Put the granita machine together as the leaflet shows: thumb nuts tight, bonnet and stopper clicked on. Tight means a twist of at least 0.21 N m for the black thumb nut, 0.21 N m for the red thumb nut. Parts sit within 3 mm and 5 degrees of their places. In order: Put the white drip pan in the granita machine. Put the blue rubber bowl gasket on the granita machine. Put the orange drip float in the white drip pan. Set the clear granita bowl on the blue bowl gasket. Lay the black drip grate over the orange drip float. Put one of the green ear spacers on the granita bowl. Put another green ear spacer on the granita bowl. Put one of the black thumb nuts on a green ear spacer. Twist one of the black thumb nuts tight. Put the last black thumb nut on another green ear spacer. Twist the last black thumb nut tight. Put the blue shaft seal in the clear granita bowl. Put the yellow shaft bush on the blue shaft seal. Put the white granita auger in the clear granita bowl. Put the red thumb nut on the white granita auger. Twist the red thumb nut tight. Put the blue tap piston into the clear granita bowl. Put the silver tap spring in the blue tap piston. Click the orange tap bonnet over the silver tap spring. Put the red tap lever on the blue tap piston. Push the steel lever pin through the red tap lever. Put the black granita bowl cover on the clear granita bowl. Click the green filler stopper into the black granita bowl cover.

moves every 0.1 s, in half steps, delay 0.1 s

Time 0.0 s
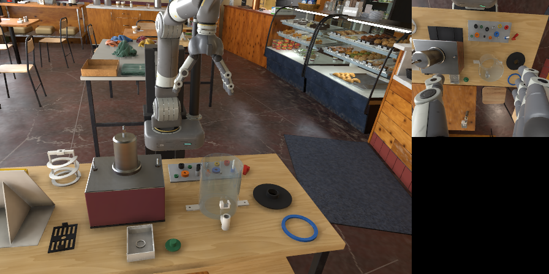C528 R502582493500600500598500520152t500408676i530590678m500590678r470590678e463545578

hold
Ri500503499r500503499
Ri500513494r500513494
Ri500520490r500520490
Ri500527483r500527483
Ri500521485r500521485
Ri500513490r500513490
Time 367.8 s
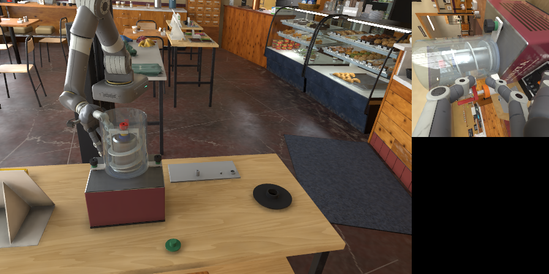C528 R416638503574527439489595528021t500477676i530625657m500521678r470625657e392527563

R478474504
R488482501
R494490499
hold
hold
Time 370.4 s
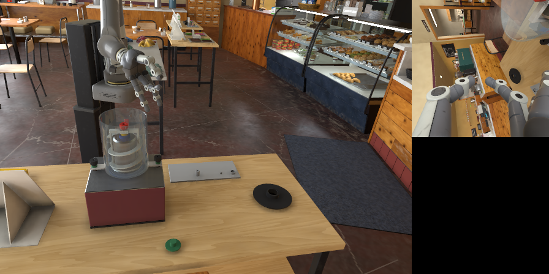C528 R461584507574527439488595528021t500477676i530625657m500521678r470625657e391502624

hold
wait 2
B502500499
B508500497
R502500499 B519500495
B531500492
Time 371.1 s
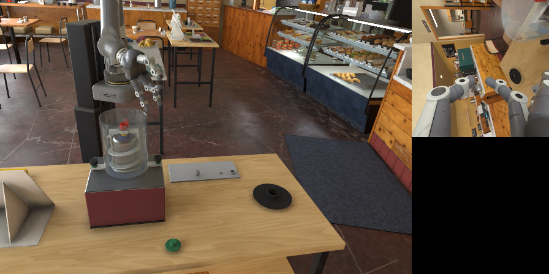C528 R461584506574527438489595528021t500477676i530625657m500521678r470625657e393502623

B541500489
B549499486
B555499484
B560499484
B563499483
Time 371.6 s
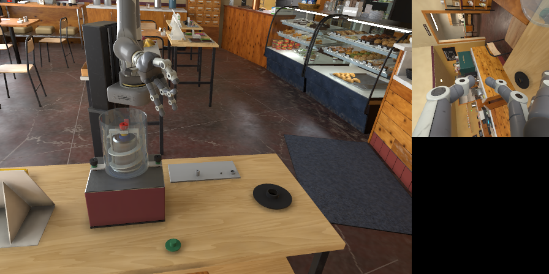C528 R478584497571527435490595529021t500477676i530625657m500521678r470625657e416502617

B565499483
B563499483
B559499483
B553499485
B546500487
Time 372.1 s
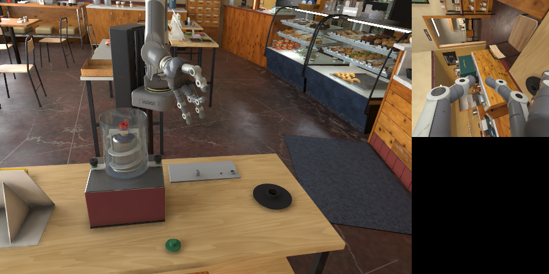C528 R503584482566527430492595529021t500477676i530625657m500521678r470625657e448502606

B538500490
B528500491
B516500495
hold
hold
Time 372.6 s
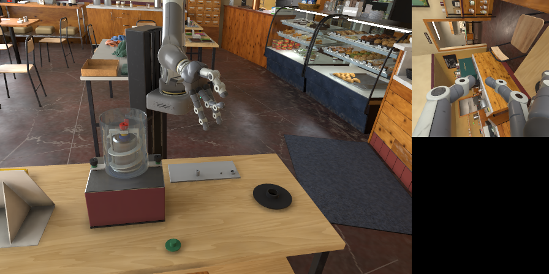C528 R516584473564527428493595530021t500477676i530625657m500521678r470625657e466502599

hold
hold
R511510504500496503500t500498500m500502500
R521522511499488508500t500490500m500511500
R536542518499478518500t500482500m500519500
